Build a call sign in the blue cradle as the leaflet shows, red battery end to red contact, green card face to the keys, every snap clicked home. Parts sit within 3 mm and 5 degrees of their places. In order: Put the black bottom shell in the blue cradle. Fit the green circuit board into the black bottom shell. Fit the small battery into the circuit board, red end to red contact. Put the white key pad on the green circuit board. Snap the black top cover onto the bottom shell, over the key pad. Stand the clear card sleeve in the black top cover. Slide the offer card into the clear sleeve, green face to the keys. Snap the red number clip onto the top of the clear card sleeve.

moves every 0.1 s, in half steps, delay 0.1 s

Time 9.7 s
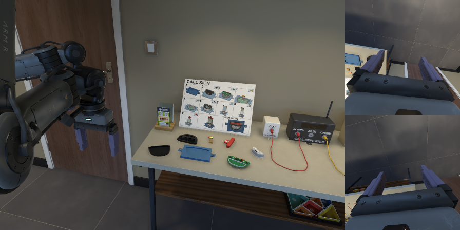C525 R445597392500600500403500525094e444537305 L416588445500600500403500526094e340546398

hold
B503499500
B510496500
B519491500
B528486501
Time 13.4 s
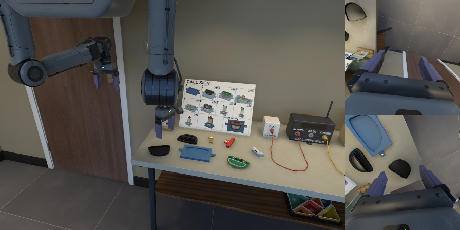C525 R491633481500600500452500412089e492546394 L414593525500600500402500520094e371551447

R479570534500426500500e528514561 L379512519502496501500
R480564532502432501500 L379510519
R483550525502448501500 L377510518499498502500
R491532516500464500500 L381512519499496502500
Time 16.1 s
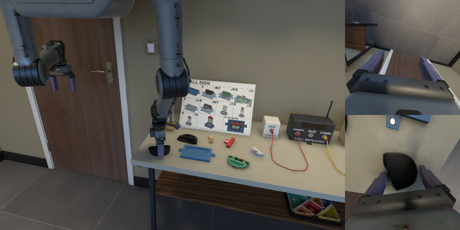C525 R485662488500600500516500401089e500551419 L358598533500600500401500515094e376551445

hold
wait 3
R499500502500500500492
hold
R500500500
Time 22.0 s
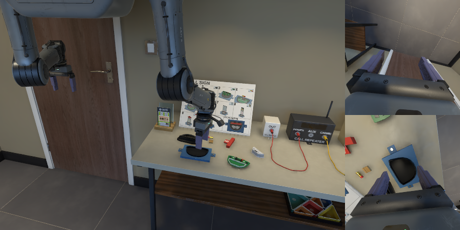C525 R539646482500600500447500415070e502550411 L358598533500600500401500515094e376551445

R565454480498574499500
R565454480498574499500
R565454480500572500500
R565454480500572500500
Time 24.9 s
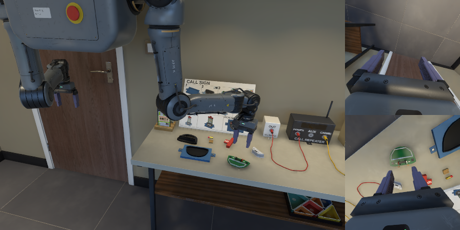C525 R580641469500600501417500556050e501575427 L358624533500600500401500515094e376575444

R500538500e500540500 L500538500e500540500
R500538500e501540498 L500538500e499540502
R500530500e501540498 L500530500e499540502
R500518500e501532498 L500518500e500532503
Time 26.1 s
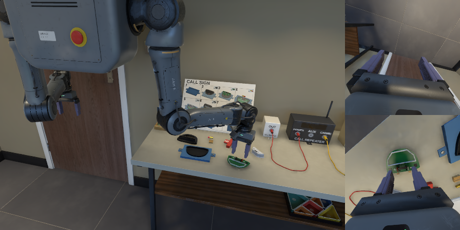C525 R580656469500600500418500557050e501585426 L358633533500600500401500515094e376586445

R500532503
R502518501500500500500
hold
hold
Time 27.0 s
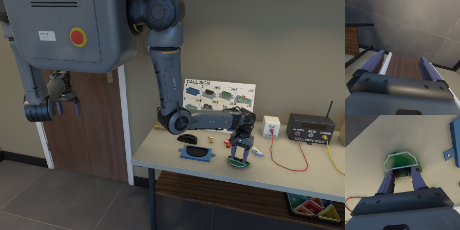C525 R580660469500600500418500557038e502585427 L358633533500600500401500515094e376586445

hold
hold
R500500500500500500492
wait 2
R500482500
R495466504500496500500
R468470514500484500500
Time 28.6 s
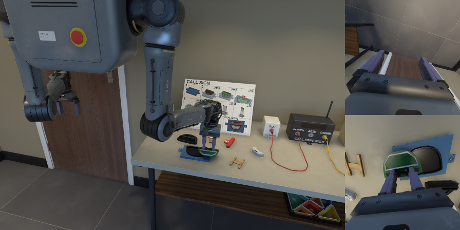C525 R543655485500600500403501525036e488585414 L358633533500600500401500515094e376586445

R457504519
R480502508
R493500503
hold
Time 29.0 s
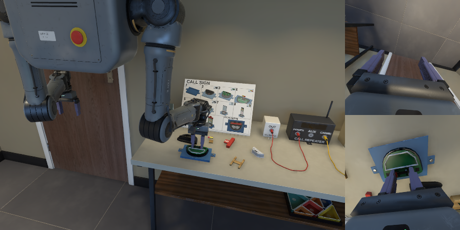C525 R532656489500600500403500525036e488585412 L358633533500600500401500515094e376586445

hold
hold
R503508500
R504514501500502500500
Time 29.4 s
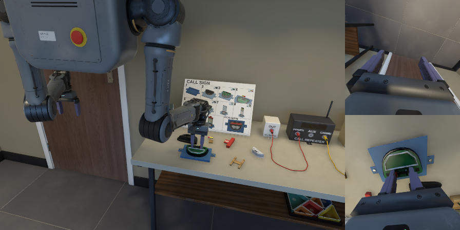C525 R532656489500600500403500525036e487585412 L358633533500600500401500515094e376586445

R503514502
R502514501e493500510
R500514500
R499512502
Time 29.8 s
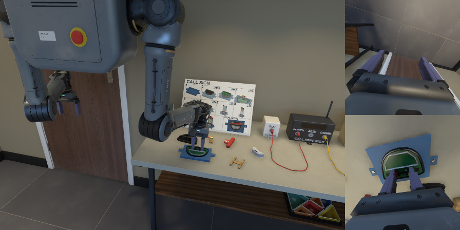C525 R533660490500600500404500526036e487585414 L358633533500600500401500515094e376586445

R501508498
hold
hold
hold
hold
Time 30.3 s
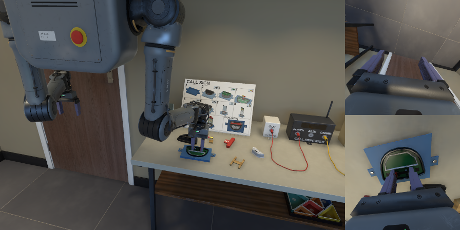C525 R533661490500600500404500526036e487585415 L358633533500600500401500515094e376586445

R500500500
hold
hold
hold
R500500500500500500510
R500500500500500500508
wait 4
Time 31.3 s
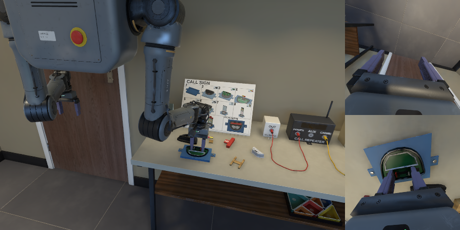C525 R533661490500600500404500526044e487585415 L358633533500600500401500515094e376586445

hold
hold
R500486500
R500470500500502500500
R506458509503512500500
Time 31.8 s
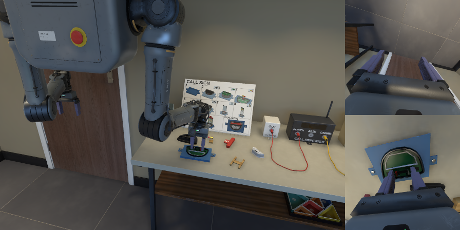C525 R533658490500600500404500527044e487585414 L358633533500600500401500515094e376586445

R514456522507524497479
R524470539512544494500
R533490550516560492500
R537500555517566490500
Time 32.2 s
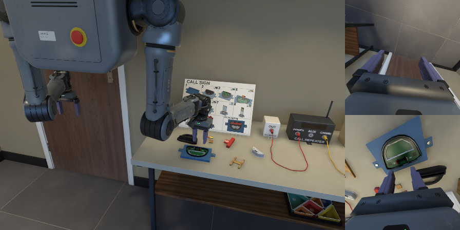C525 R537651496504600506414500550044e488585415 L358633533500600500401500515094e376586445

R537500555515568486500
R539498552512568484500
R540500550510566483500
R540500550508566481500
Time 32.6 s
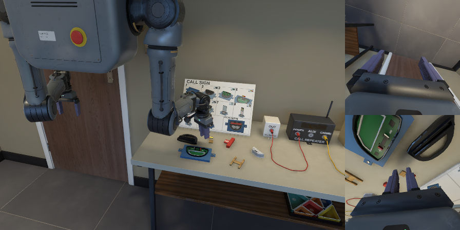C525 R546651509522597510456500590023e495586427 L358633533500600500401500515094e376586445

R539498549507566480500
R537498545504564481500e525480596
R534498541503560482500
R524496532500546486500
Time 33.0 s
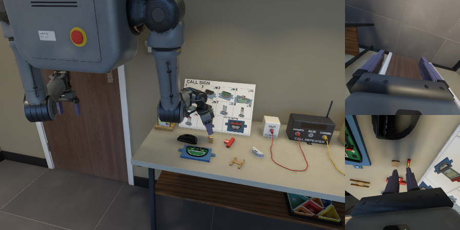C525 R555651519538592499504500600023e500582447 L358633533500600500401500515094e376585444

R516498519499530492500
R507500507498516496500
hold
hold
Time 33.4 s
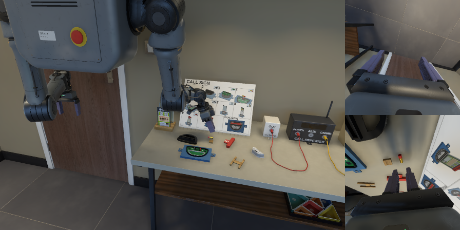C525 R557650522541591492518500598023e502578455 L358633533500600500401500515094e376585444

hold
hold
R502514501500496500500
R503528500500494500500
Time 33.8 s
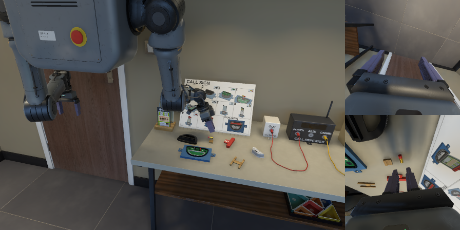C525 R557652522541591493517500599023e501578455 L358633533500600500401500515094e376585445

R503538500
R503542500
R500534500
R499524502
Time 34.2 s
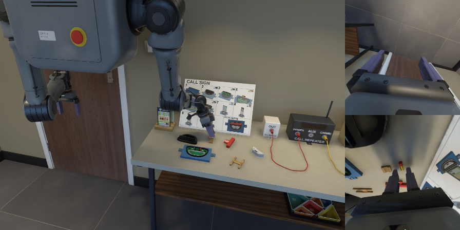C525 R557659522541591493516500599023e500578456 L358633533500600500401500515094e376585445

R499512502
hold
hold
R500500500500498500478
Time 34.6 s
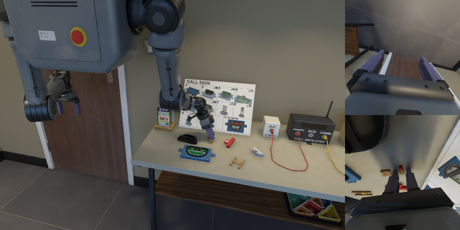C525 R557662522542591493516500599023e500578457 L358633533500600500401500515094e376585445

hold
hold
hold
hold
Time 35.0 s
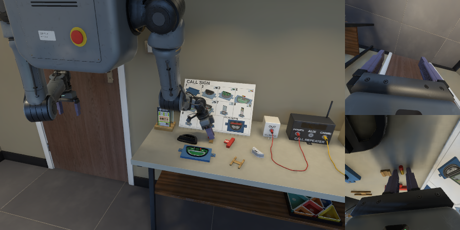C525 R557662522542591494515500599016e500578457 L358633533500600500401500515094e376585445

hold
hold
hold
R500494500 L500496500
R500482500e501486496 L500484500e500484500
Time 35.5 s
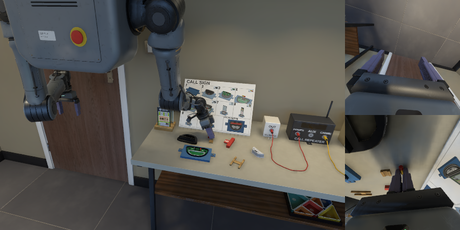C525 R557661522542591494515500599009e500578457 L358633533500600500401500515094e376585445

R500468500e502468497 L500466500e499466502
R500456500e500458497 L500454500e499458502
R500450500e500460497 L500450500e499458502
R498454499e498460499 L500454500e499460502
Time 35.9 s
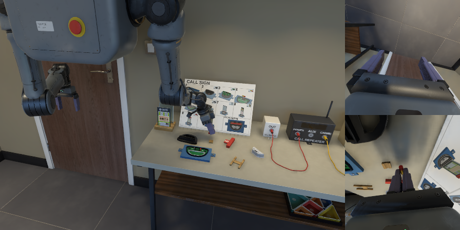C525 R557653522542591494515500599009e500572456 L358625533500600500401500515094e376580445

R500460500e500460500 L500462500e500460500
R500472500e500460503 L500472500e500460500
R501486498e499472504 L500486500e500472500
hold
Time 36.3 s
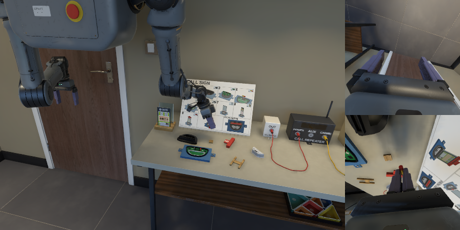C525 R557645522542591494515500599009e500562456 L358617533500600500401500515094e376569445

hold
hold
R500498503
hold
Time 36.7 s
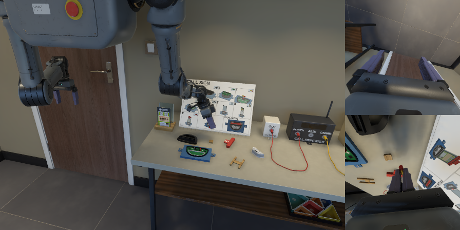C525 R557645522542591494515500599009e500562456 L358617533500600500401500515094e376569445

R498500496500490500500
R494502491499474502500
R490506483497456500500
R487508481496440499500
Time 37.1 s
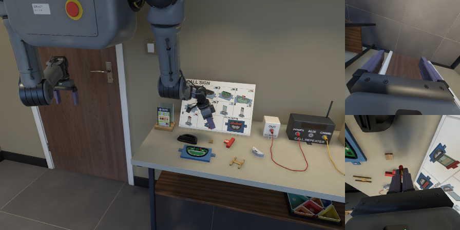C525 R556646520542591501496501600009e499565448 L358617533500600500401500515094e376569445

R483508478494430498500
R482508477494426498500
R479508478497426498500
R480508476497426498500
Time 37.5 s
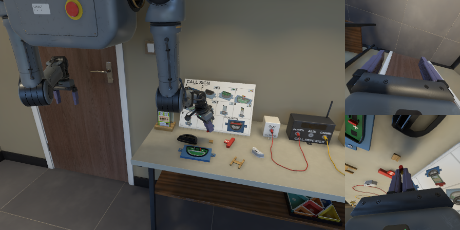C525 R552648516539591516450506586009e499569433 L358617533500600500401500515094e376569445

R480508476498426496500
R479508478498428496500e518496429
R477508477498428496500
R480508476498426496500
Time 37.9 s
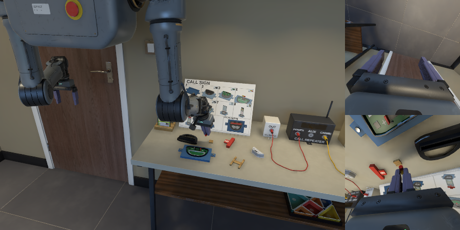C525 R547649510526590535409511540009e502569412 L358617533500600500401500515094e376569445

R478510475499426494500
R478508475501426496500
R477508474501426496500
R475510473501426496500
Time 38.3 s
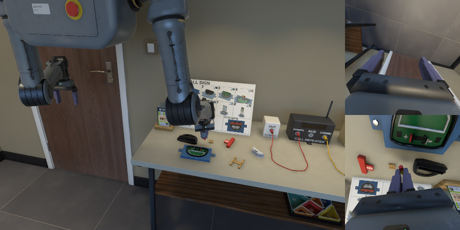C525 R541651504507590544403515484009e511566403 L358617533500600500401500515094e376569445

R475510473501426496500
R478508472503426495500
R479508471505426496500
R478508469504428498500
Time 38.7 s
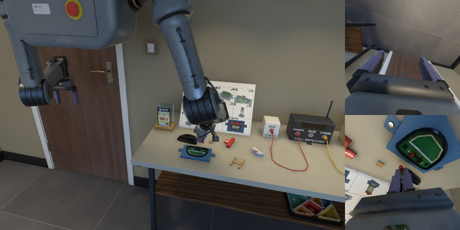C525 R536653499488589544423520440009e521562401 L358617533500600500401500515094e376569445

R476508471504430498500
R480508473504432498500
R485506477504446498500e533488523
R490502483503464500500
